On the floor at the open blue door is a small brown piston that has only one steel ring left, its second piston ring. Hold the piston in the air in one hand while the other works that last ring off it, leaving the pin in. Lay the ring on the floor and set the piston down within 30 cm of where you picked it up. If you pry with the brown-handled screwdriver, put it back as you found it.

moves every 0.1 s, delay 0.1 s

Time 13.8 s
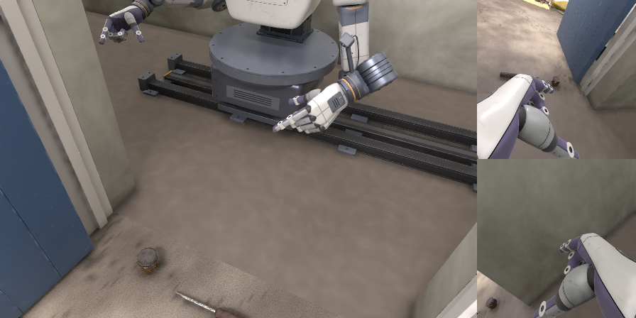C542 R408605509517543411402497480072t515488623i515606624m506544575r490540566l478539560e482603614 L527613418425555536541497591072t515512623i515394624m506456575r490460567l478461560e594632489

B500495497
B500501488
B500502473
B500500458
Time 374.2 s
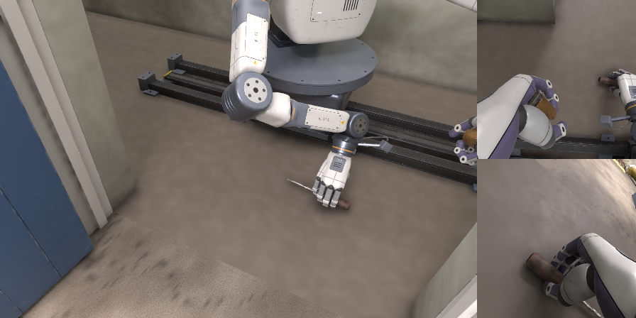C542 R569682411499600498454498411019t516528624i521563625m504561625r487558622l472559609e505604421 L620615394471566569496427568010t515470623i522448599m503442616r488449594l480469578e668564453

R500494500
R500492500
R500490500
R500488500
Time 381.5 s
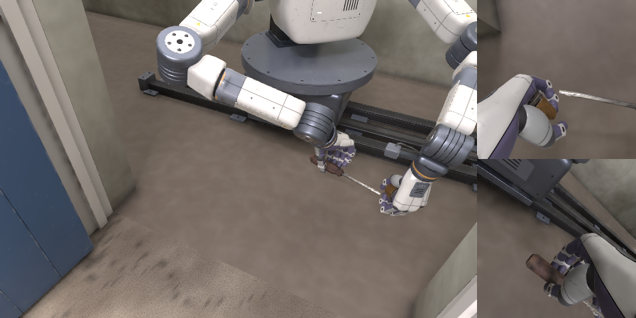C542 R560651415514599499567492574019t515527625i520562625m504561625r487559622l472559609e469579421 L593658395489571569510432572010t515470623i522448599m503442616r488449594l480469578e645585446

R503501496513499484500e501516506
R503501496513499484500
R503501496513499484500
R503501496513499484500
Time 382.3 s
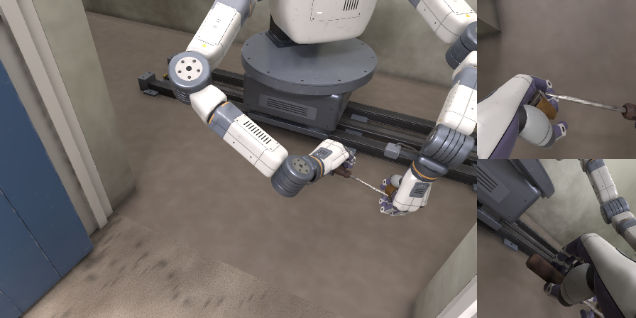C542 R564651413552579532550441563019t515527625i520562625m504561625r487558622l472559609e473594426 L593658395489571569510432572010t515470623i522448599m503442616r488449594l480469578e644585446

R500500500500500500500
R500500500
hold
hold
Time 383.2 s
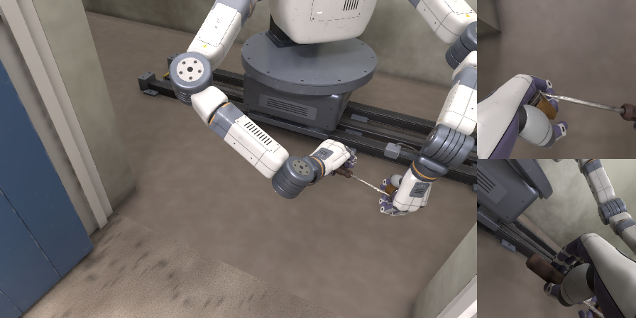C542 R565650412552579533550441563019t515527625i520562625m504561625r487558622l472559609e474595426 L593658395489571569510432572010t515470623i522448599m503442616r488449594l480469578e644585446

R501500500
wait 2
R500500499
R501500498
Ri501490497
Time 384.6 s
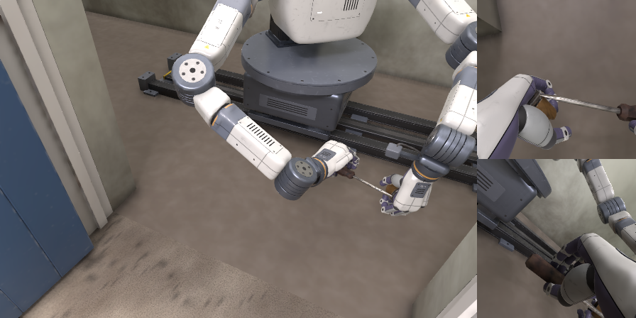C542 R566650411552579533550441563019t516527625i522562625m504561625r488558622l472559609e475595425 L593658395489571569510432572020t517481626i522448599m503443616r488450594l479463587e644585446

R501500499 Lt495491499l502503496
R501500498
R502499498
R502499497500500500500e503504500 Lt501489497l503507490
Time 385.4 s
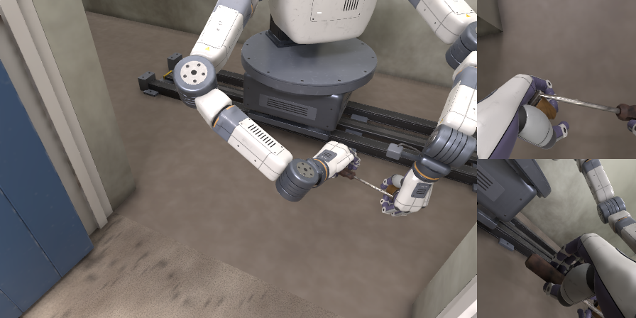C542 R567650411552579533550441563019t516527625i522562625m505561625r488558622l472559609e476597426 L594658394488571569510431572009t517470622i522448599m503443616r488450594l480469579e644585446

Lt495496500l503497504
hold
hold
R502499497 Lt500507502l501495506
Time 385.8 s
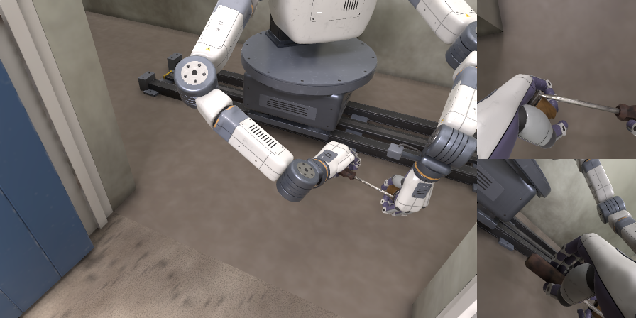C542 R567650411551579533550441563019t516527625i522562625m505561625r488558622l472559609e476597426 L594658394488571569509431572009t515469623i522448599m503442616r488449594l480470579e644585446

R502499496 Lt500510503l500492509
R503498496 Ll500492509
R503498496 Ll500493507
R503498495 Lt498498500l502499501
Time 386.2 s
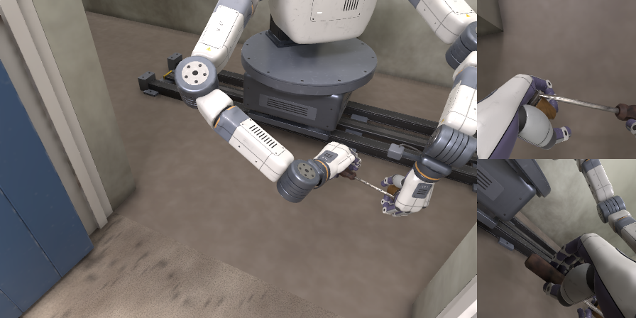C542 R567650410551579533550441563019t516527625i522562625m505561625r488558622l472559609e477597425 L594658394488571569509431572020t516480626i522448599m503442616r488450594l479463588e644585446

R503498495 Lt497492500l503504495
R503498495
hold
Lt500488496l502506491
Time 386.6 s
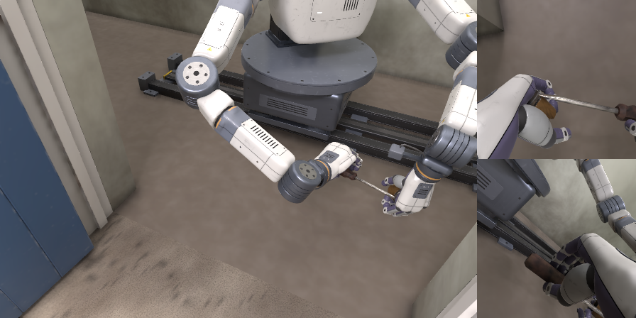C542 R567650410551579533550441563019t517527625i522562625m505561625r488558622l472559609e477597425 L594658394488571569509431572020t515480626i522448599m503442616r488450594l480463587e644584446

Lt500484495l502507490
Lt500483493l502506490
R503498496 Lt498487495l503504492
R504498495 Lt496494498l504501498
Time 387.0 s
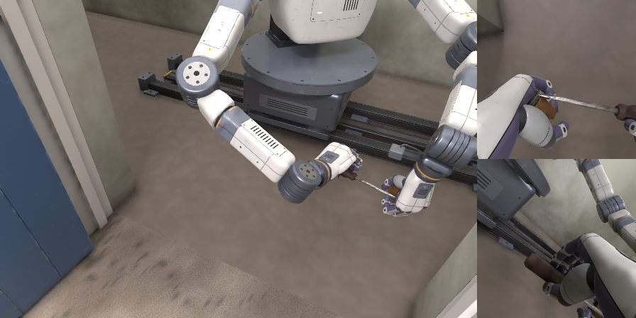C542 R567650410551579533550441563019t517527625i522562625m505561625r488559622l472559609e478597425 L594658394487571569509431572008t517468622i522448599m503442616r488450594l480469579e644584446

R504498494 Lt495500502l504497505
R504498494t496523493m500491496r500495498
R504498494
R505497494 Lt500509503l500494507
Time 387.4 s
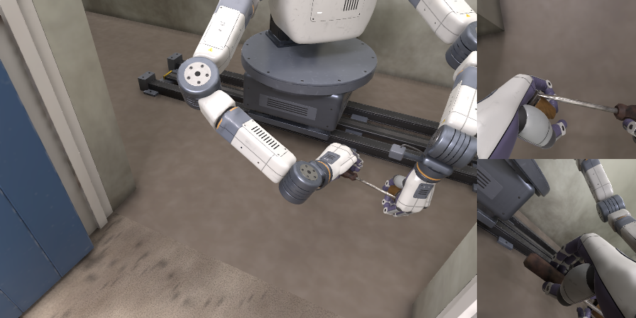C542 R568650409551579534550441563019t518527625i522562625m505561625r488559622l472559609e478597425 L594658394487571569509431572008t515469622i522448599m503442616r488450594l481469580e644584446

R505497494 Lt502508503l500493508
L495501505499503499500t503505502l500492507
Rt494523492 Lt501501501
Lt498497500l501501498
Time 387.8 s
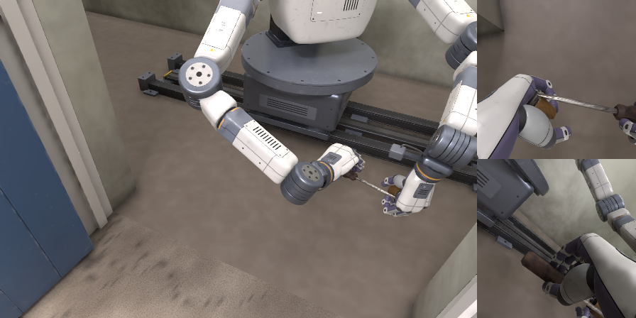C542 R568650409551579534550441563019t518527625i522562625m504561625r487558622l472559609e479597424 L594658394487571569509431572019t517479626i522448599m503442616r488450594l479462588e644584446

Lt495493500l502504495
R502498495
R499497492500497500500 Lt498491498l503505494
R497496489500493501500 Lt499486495l504506493
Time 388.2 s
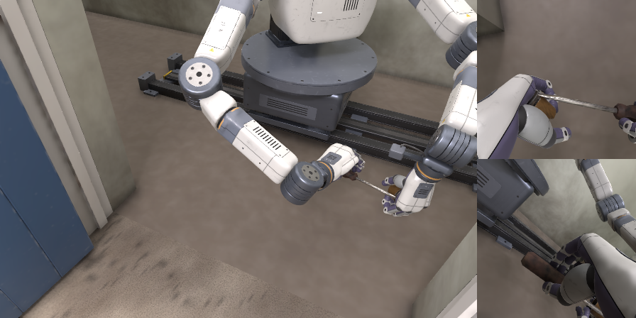C542 R568650408551579534550441563019t518527625i522562625m504561625r487558622l472559609e479597424 L594658394488571569509431572020t515480626i522448599m503442616r488450594l480463586e644584446

R496496488500492502500 Lt499484494l505505493
R496496487500491502500t493523492 L495502504t498485494l506505492
R495496487500491501500 Lt497492497l505503495
R496496487500491501500 Lt495499502l504501497
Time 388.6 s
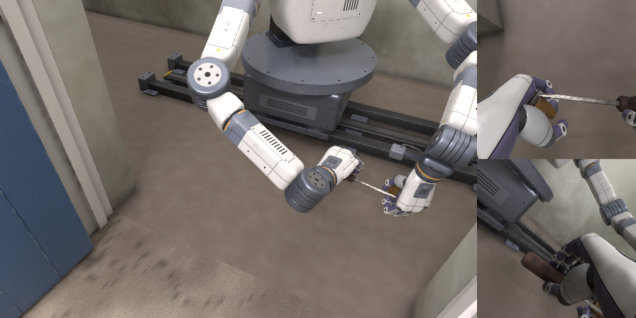C542 R565649405545580540543442568019t517527625i522562625m504561625r487558622l472559609e485596421 L594658394487571569509431572006t517466621i522448599m503442616r488450594l480469581e645584446

R497496487500491502500
R498495488500492502500
R500496491500495501500
hold
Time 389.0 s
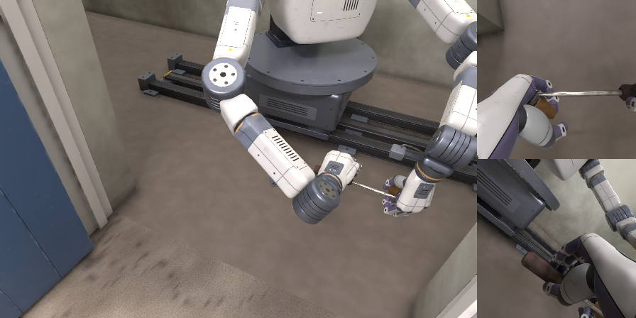C542 R562648401537581546536442573019t517527625i522562625m504561625r487558622l472559609e493594418 L595658394487571569509431572011t514471623i522448599m503442616r488450594l480470580e645585446

hold
hold
Rt495532487i498484494m500489495r501494497
Rt496536484i498482493m500488494r501493497
Rt496538484i498480493m501486494l500499500
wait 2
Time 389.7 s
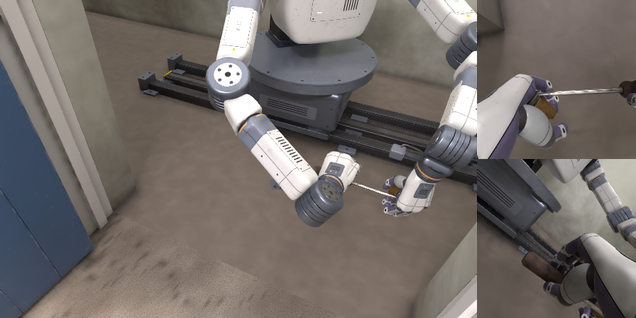C542 R562648401536581547534442574018t516528625i521562625m504561625r487559622l472558609e495594417 L595658394487571569509431572012t514472624i522448599m503442616r488450594l480469580e645585446

Ri499481492
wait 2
R505498497
R506498497
R507498496
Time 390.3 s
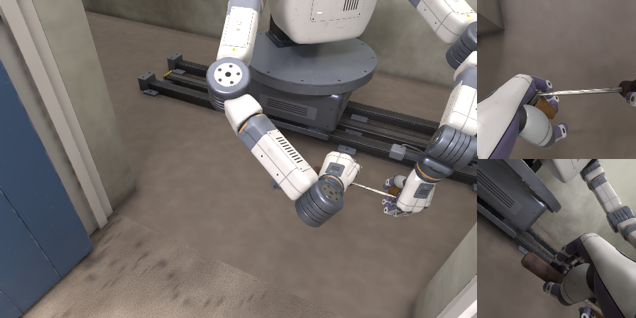C542 R562648401536581547534442574018t516527625i521561625m505560625r487558622l472558609e495594417 L595658394487571569509431572012t514472624i522448599m503442616r488450594l480469580e645585446

R507498496
R508498496
R508498496
Rt503540482i499481492m499489496r501495498
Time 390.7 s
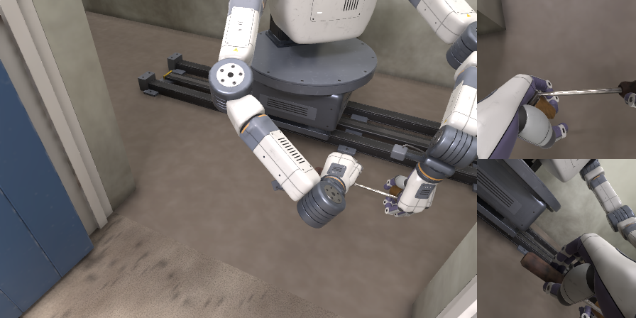C542 R563648400535581547534442574018t517527625i521561625m506560625r487558621l472558609e496594417 L595658394487571569508431572012t514472624i522448599m503442616r488450594l480469580e645585446

R506497496
hold
hold
hold
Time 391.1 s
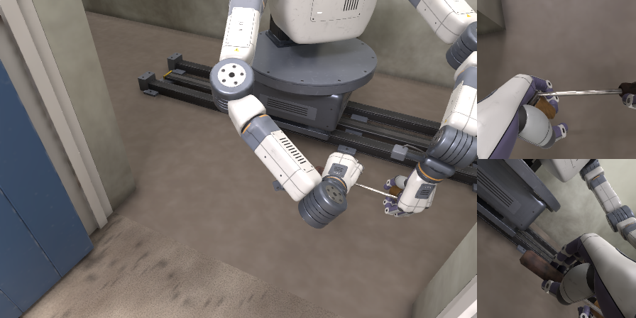C542 R563648400536581547534442574018t520529625i521563626m504561626r488559622l472558609e497594417 L595658394486571569509431572012t514472624i522448599m503442616r488450594l480469580e645585446

R507499500499505499500t499537482i499479491m500487494
R510500504499509498500
R511501506499511497500t498537483e480502506
R512500506499511497500
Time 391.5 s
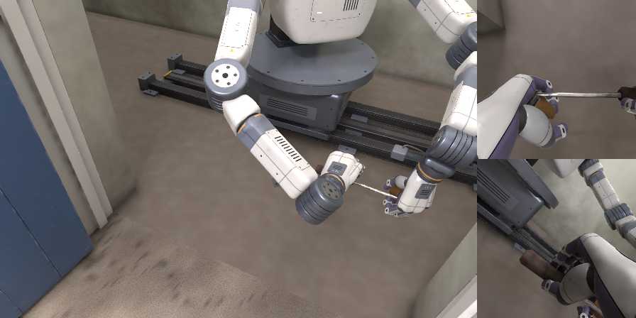C542 R565649402540581544538442572017t521529624i521563625m504561626r488559622l472558609e494595418 L595658394487571569509431572012t514472624i522448599m503442616r488450594l480469580e645585446

R511500505499511498500
R512499504499512498500t496537483
R512499503499512498500
R511499502499511497500 Lt502503501l501495504
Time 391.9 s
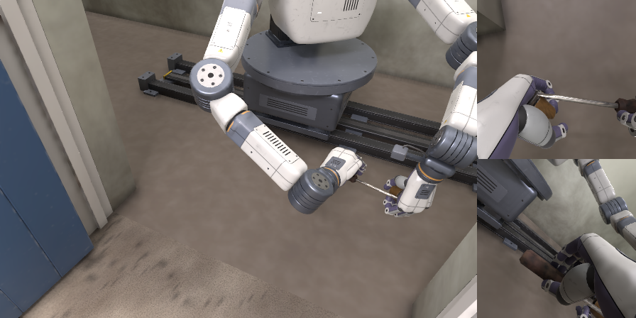C542 R568650406547580538546442567017t521529624i520563625m503561626r488559622l472558609e486596421 L595658393487571569509431572012t514472624i522448599m503442616r488450594l480469580e645585446

R508499499t500538483i500479492m501488495r500495498 Lt503505501l500493506
R506498496500504499500 Lt503505501l500493506
Lt501501501l500494505
Lt498498501l502499501
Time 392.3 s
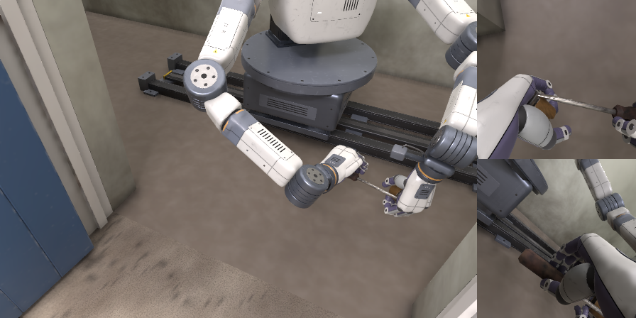C542 R570650407551579534549441564017t523530624i524563626m504561626r487559622l472558609e482598423 L595658393487571570509431572018t517478625i522448599m503443616r488450594l479463586e644584446

Rt496537482 Lt496494500l503503497
hold
R502497496 Lt498492498l503505494
Lt498488497l503506492
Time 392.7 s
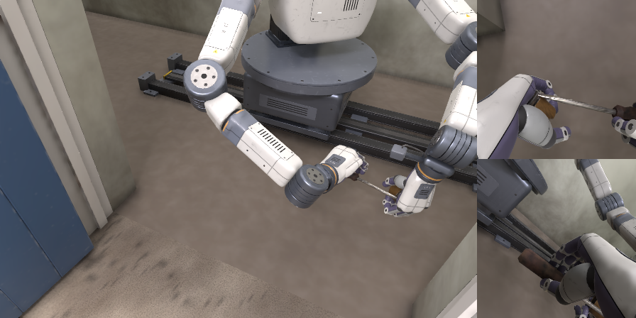C542 R570650407551579534549441564017t523530624i524563626m504561626r487559621l472558609e482598423 L595658393487571570509431572018t515478625i522448599m503443616r488450594l480463586e644584446

R501498497 Lt498486495l503506492
Lt497487496l503506491
Lt497491498
Rt495537483i496478491r501495498 Lt496497501l503500499
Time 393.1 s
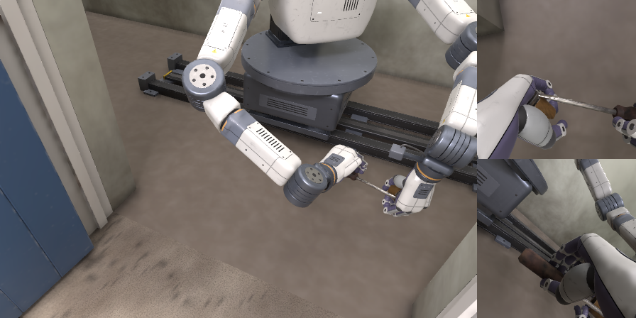C542 R570650407551579534549441564017t523530624i524563626m504561626r487559622l472558609e481598424 L594658394487571569509431572007t515468622i522448599m503443616r488450594l480470578e644585446

hold
hold
R503497497495502504500
R504497497491503509500
R505496497489504512500
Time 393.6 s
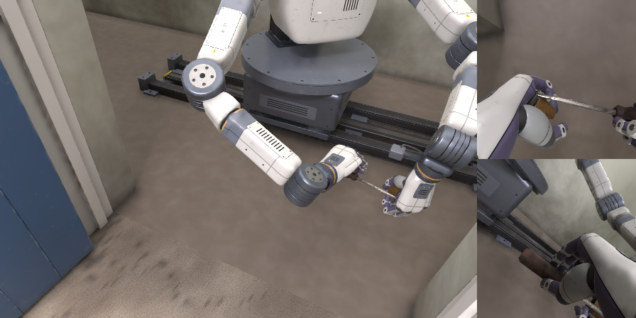C542 R570650408549581533551443565017t523530624i522563626m504561626r488559622l472558609e480597424 L594658394488571570509431572011t514472624i522448599m503442616r488450594l480470579e644585446

R503497500490503513500e493481493
R503498501490502513500 Lt502504501l501493508
R502498501489502513500 Lt503506502l501492510
R503498501489502512500t494536483i499477491 Lt503506501l501492510
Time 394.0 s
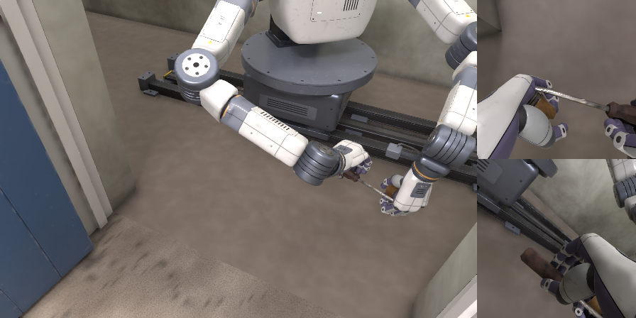C542 R571650407535592518561463570017t523530624i521563626m503561626r488558621l472558609e477590421 L593658394489571569510431572013t515473624i522448599m503442616r488450594l480469580e644585446

R503498501489502512500 Lt501501501l500494506
R503499501490502513500 Lt497496500l501499500
R503499501490501513500e507480489 Lt494491500l502503495
R503499501489501512500
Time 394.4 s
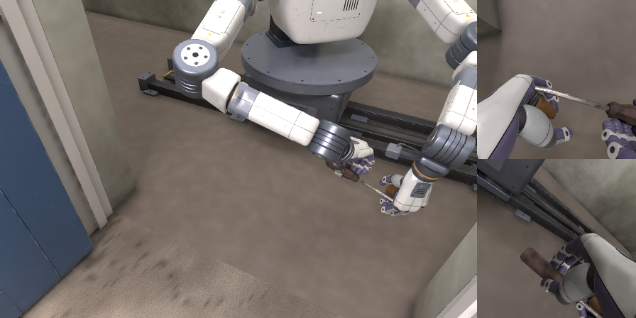C542 R571650407518598503568485572017t523530624i522563626m503561626r488558621l472558609e478584418 L593658395489571569510431572020t518480626i522448599m503443616r488450594l480461590e644585446

R503499501490501511500
R503499500493501507500 Lt500490497l503507491
Lt501488496l502507490
R501499499 Lt500487495l502507490
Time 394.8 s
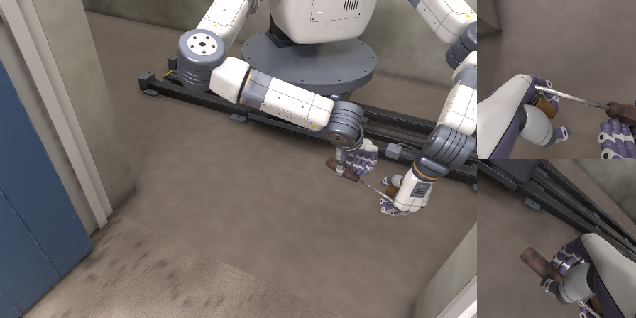C542 R571650407504599490570505571017t523530624i522563626m503561626r488558621l472558609e481578415 L594658395489571569510431572017t515477625i522448599m503443616r488450594l480464586e644585446

R501499499500500500500t493536483m501488494r500498499 Lt499489496l502504492
Lt497494498l503501498
Rt492533486i498479492m501489495r500498500 Lt495498501l503496504
Rt491531487i498481492r501499500
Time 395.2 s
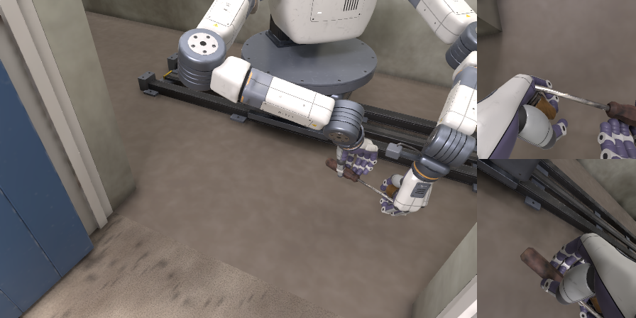C542 R571650407503599490570505571017t523530624i522563626m503561626r488558621l472558609e481578415 L594658394489571569510431572007t517467621i522448599m503443616r488450594l480471577e644585446

Rt491529489i498481493m501490496r501498500
Rt491527489i499482493
Ri500483494m501491496
Rt491526490
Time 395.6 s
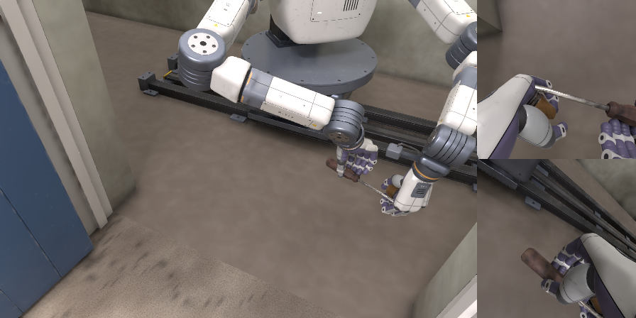C542 R571650407503599490570505571017t521530624i520563626m504561626r488558622l472558609e481578415 L594658394489571569510431572011t514471623i522448599m503442616r488449594l480468580e644585446

hold
Rt491525490i500484494
hold
R500499499
R499499500
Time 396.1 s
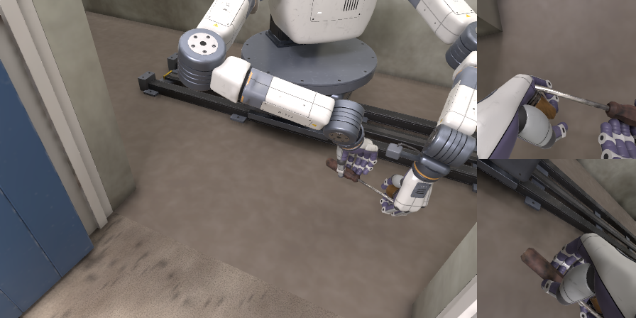C542 R571650407503599490570505571018t521529624i521563626m504561626r488558622l472558609e481578415 L594658394489571569510431572011t514471623i522448599m503442616r488449594l480468580e644585446

R498499502
R495500504
R493500506
R491500508t493525491i500485495m501492496
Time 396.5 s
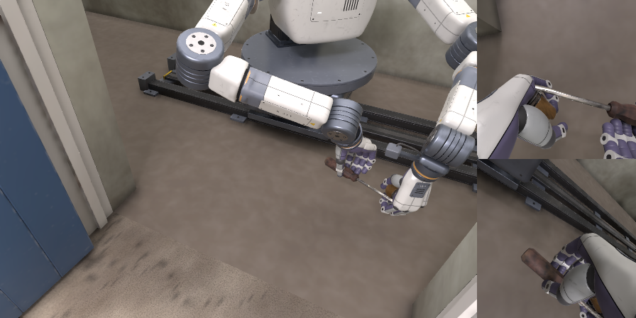C542 R570650408503599489570505571018t520529624i521563625m504561626r488558622l472558609e479577415 L593658395489571569510431572011t514471623i522448599m503442616r488449594l480468580e644585446

R491500508
R492500507
R494500505
Rt496526491i499486495r500497499
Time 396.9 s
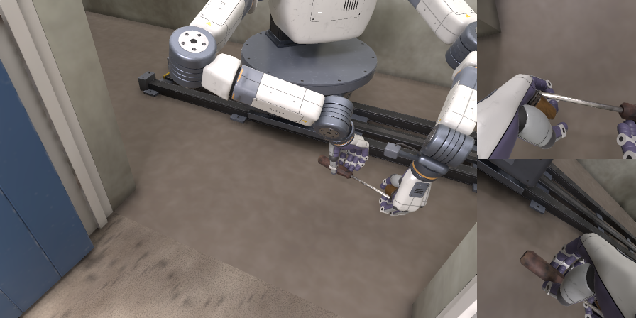C542 R566650411503599489570505571018t518528625i521562625m504561626r488559622l472558609e476577417 L593658395489571569510432572011t514471623i522448599m503442616r488449594l480468580e644585446

hold
hold
R498498500504501496500t498526491
R497496499508502492500
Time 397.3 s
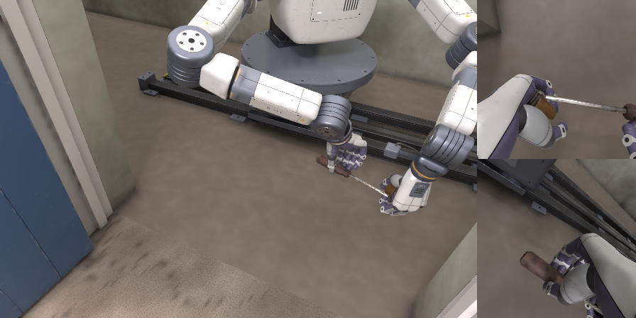C542 R566650411503599489570505571019t517528625i521562625m504561626r488560622l472558609e475577417 L593658395490571569510432572011t514471623i522448599m503442616r488449594l480468580e644585446

R497495498509502490500
R498495499509502490500
R499496499509502490500t499526491r500496498
R500497499509502490500
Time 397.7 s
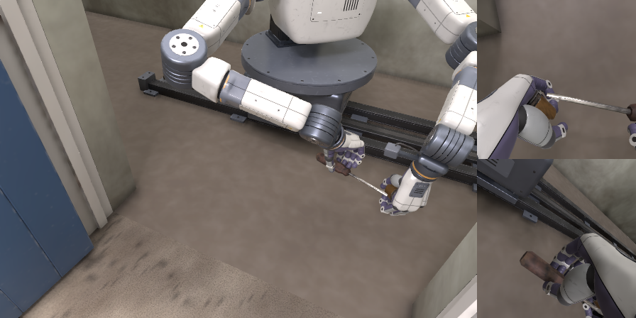C542 R565648411515599501572488569018t518528625i521562625m504561626r488560622l472558609e471580421 L593658395490571569510432572011t514471623i522448599m503442616r488449594l480468580e644585446

R500497499509502490500
R500497499510502490500t500526491m500492497r500498499e496509506
R500497499510502490500
R500497499509502490500
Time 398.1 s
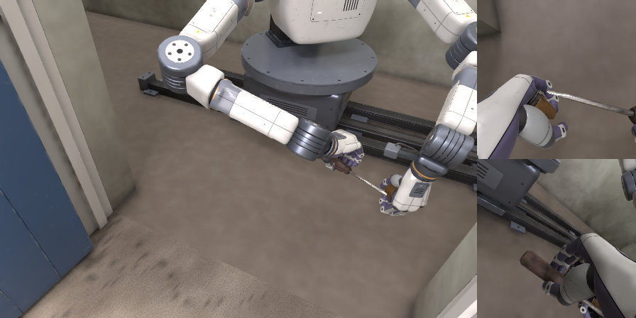C542 R566646412530595514570469564018t518528625i520562625m504561626r488559621l472558609e469585424 L593658395490571569510432572011t514471623i522448599m503442616r488449594l480468580e644585446

R501497499509502489500
R502497499509502490500
R503498499510502490500t501527491
R503498499509502491500
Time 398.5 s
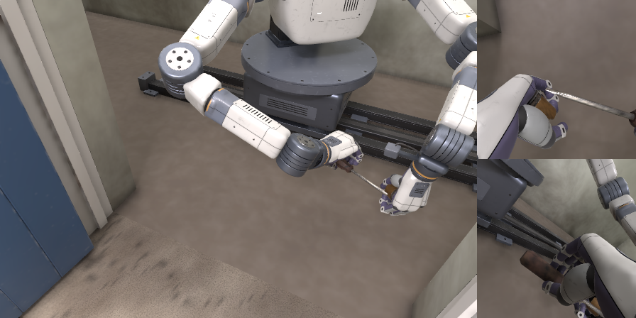C542 R567645412544587525566451557018t519528625i520562625m504561626r488559621l472558609e469590426 L593658395490571569510432572011t514471623i522448599m503442616r488449594l480468580e645585446

R502499500506502494500
hold
hold
hold
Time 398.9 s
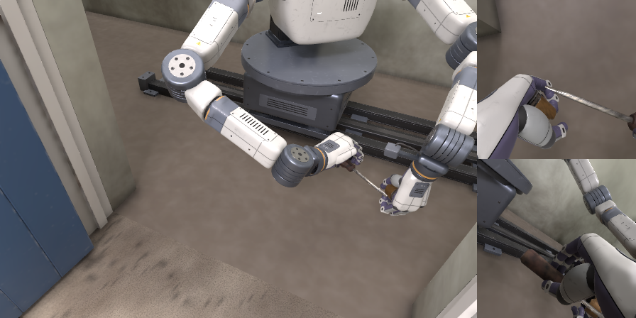C542 R568644412552580531562440550018t520529625i520563625m504561626r488559621l472558609e469594428 L593658395490571569510432572011t514471623i522448599m503442616r488449594l480468580e645585446

R501500500
R503499501
R505499502
R506498502
R505498502
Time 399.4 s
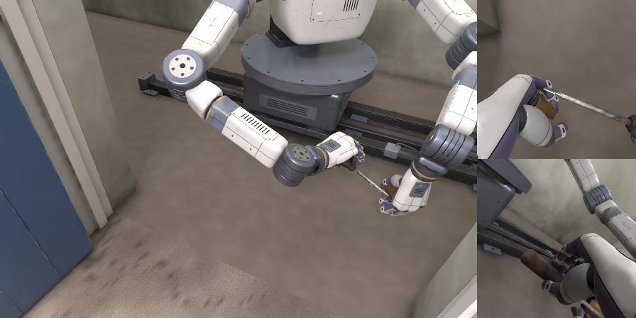C542 R569644412552580531563440550018t520529625i520563625m504561626r488559621l472558609e470594427 L593658395490571569510432572011t514471623i522448599m503442616r488449594l480468580e644585446

R505498502
Re502498498
R503499501
hold
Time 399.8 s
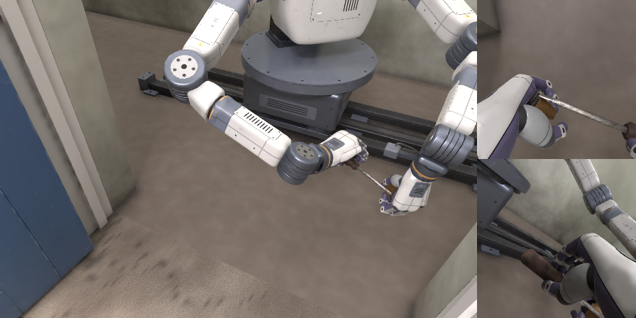C542 R571643413552580531563440550018t520529625i520563625m504561626r488559621l472558609e471594427 L593658395490571569510432572011t514471623i522448599m503442616r488449594l480468580e644585446

hold
hold
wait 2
R501500499t501526490r500499500
R501499498
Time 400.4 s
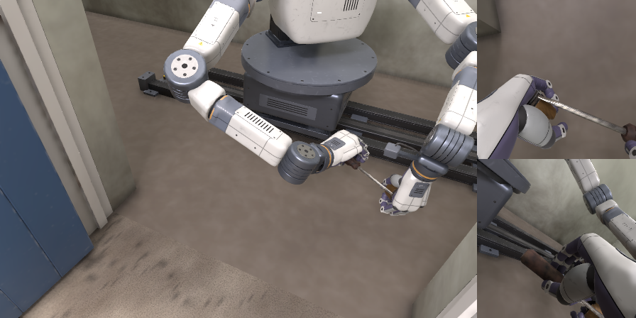C542 R571643413552580531563440550018t520529625i520563625m504561626r488559621l472558609e471594427 L593658395490571569510432572011t514471623i522448599m503442616r488449594l480468580e644585446

R501499498
R501499498
R501500498
R500499497
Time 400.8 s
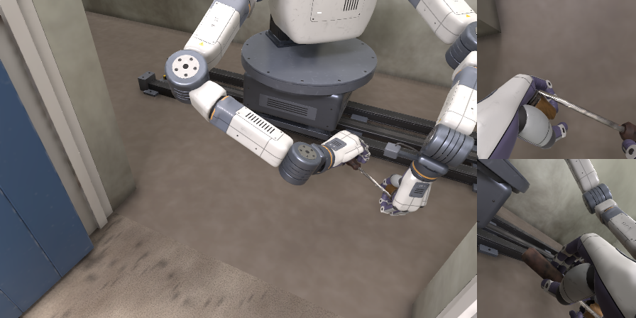C542 R572643412552580531563440550018t522530624i520564626m504561626r488558621l472558609e472594426 L593658395490571569510432572011t514471623i522448599m503442616r488449594l480468580e644585446

R500499497
R500499497
hold
R500500499
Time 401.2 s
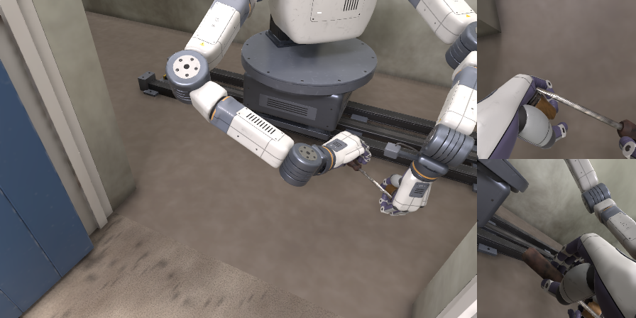C542 R572643411552580531563440550017t522530624i520564626m504561626r488558621l472558609e472594426 L593658395490571569510432572011t514471623i522448599m503442616r488449594l480468580e644585446

hold
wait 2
R497499503t498525491i500484495
R493498507
R487497513
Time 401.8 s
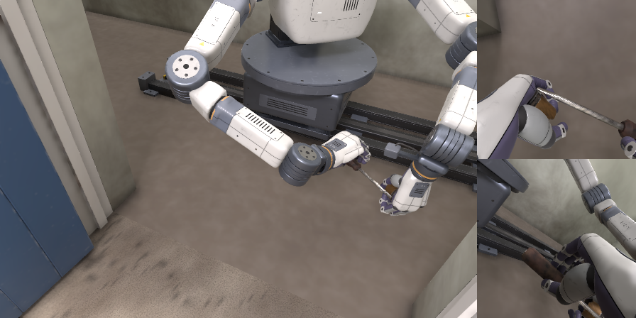C542 R571643412552580531563440550018t521530624i521564626m504561626r488558621l472558609e472594426 L593658395490571569510432572011t514471623i522448599m503442616r488449594l480468580e644585446

R483497516499499500500
R478500514497497502500e481489508
R474504510495495505500e483486505
R475509503493494508500e490488501
